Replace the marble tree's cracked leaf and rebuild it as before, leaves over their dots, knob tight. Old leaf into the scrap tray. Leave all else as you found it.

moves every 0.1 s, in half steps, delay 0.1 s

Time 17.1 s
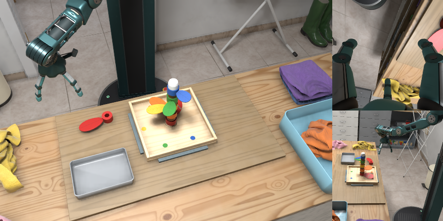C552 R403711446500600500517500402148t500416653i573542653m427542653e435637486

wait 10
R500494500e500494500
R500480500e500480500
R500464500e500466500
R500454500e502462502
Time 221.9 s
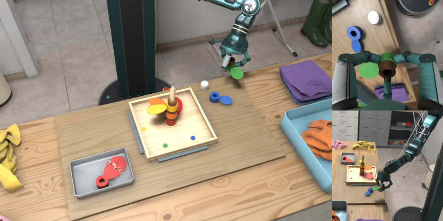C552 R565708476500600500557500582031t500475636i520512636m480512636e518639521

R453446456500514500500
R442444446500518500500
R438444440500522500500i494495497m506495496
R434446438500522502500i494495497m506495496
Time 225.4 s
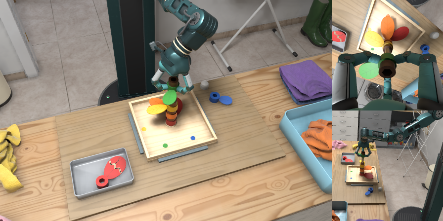C552 R507681420498600500595502531031t500475636i520512636m480512636e496625485

R500522500i495494497m505495497
R500522500i495494497m505495497
R500522502i495494497m505495497
R500528500i495494497m505495497
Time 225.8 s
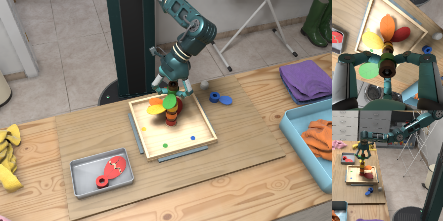C552 R507686420499600500595501531031t500475636i520512636m480512636e496625485

R498534500i495494497m505495497
R498534500i495494497m505495497
R500530500i495494496m505495496
R500516500i495494496m505495496
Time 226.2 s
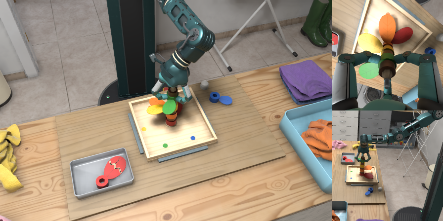C552 R507693420498600500595501531031t500475636i520512636m480512636e497625485

Ri495494497m505495497
Ri495494497m505495497
Ri495494497m505495497
Ri496495498m504496498
Rt500501499i499498499m501499499
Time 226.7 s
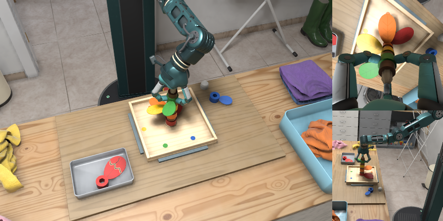C552 R507694420499600500595501531031t500475636i520512636m480512636e497624484

Rt500499500i501500500m499500500
Rt500499500
Rt500498500i501501500m499501500
Rt500497500i502501500m498501500
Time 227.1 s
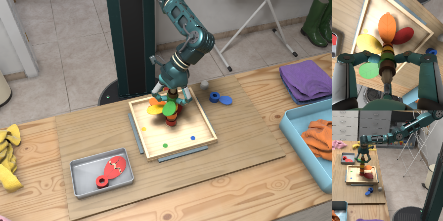C552 R507694420499600500595501531034t500474636i522513636m478513636e497624484

Rt500494500i506503500m494503500
Rt500495501
hold
Ri502501500
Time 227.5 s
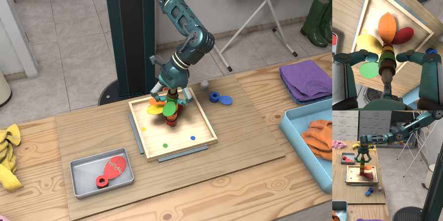C552 R507694420499600500595502531046t500468637i527515637m473515637e497624484

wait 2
R500498500
R500478500
R500456500
R500440502
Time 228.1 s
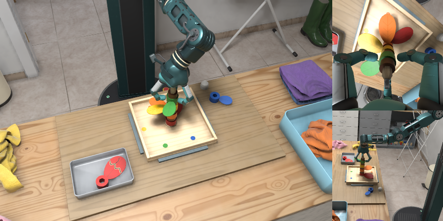C552 R507691420499600500595501531048t500467637i528516637m472516637e497624484

R500434502
R500434502
R502442502500498500500
R512460506500490500500
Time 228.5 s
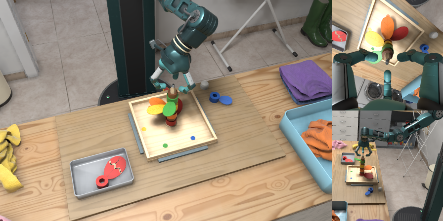C552 R507677420499600499595501531048t500467637i528516637m472516637e496626485

R522476515502480500500
R529490523502470500500
R537498527500466500500
R539506529500464500500
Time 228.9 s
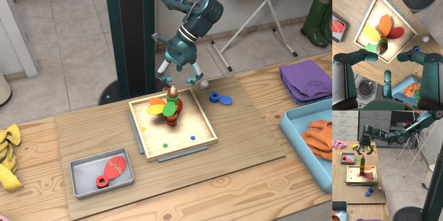C552 R512672424499600500588501547048t500467637i528516637m472516637e498628488

R539510527500462500500
R537514527500462500500
R537518527500464498500
R539522527500464498500
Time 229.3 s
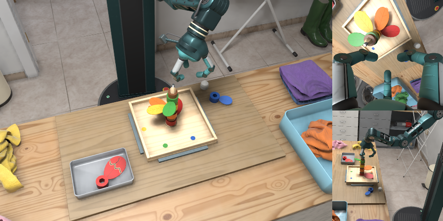C552 R520675430499600499572501570048t500467637i528516637m472516637e500635495

R539524527500464500500
R537528527500464500500
R537532527500462500500
R537534527502462498500
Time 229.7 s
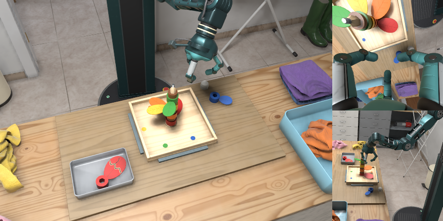C552 R529681436499600499550501587048t500467637i528516637m472516637e500640502

R539536527500464498500
R537540527500464500500
R537544527500464500500
R537550527500464498500
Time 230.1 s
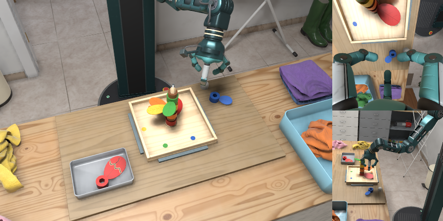C552 R537689442499600500524501597048t500467637i528516637m472516637e500644508

R539554527500462498500
R537560527500462500500
R537568527500464500500
R533578527500466498500
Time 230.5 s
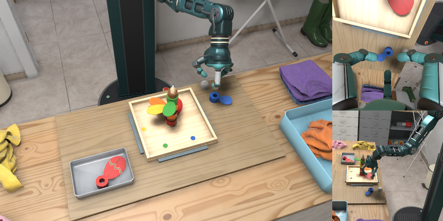C552 R546701448499600500495500600048t500467637i528516637m472516637e500647513

R531582523500470498500
R522570515500480498500
R510548506500490498500
R504526502
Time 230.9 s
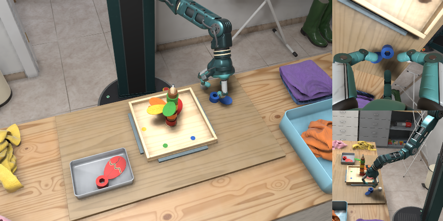C552 R551717452500600500477500597048t500467637i528516637m472516637e501647515

hold
hold
hold
hold
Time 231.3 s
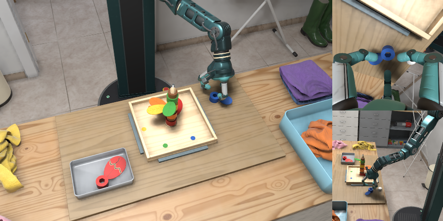C552 R552719452500600500476500597048t500467637i528516637m472516637e501646514

hold
R498508500500502500500
R498518500
R498534500500504500500
R500546500
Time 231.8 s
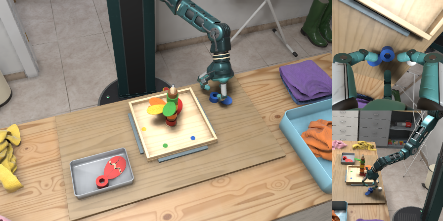C552 R551721452500600500477500597048t500467637i528516637m472516637e502646514

R500542500500502500500
R500532500
R500516500
hold
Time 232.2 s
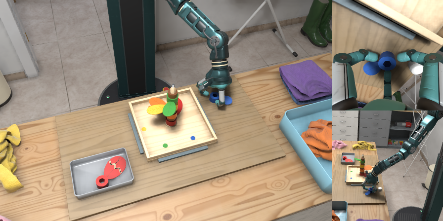C552 R551730452500600500479500598048t500467637i528516637m472516637e505642511

hold
Rt500503500i497499500m503499500
Rt500505500i496497500m504497500
hold
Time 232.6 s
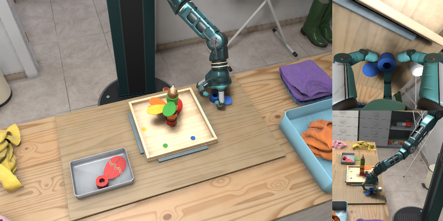C552 R551730452500600500479500598047t500468637i527516637m473516637e505642510

Rt500505500i496497500m504497500
Rt500505500i496497500m504497500
Rt500505500i496497500m504497500
Rt500499500i496497500m501500500
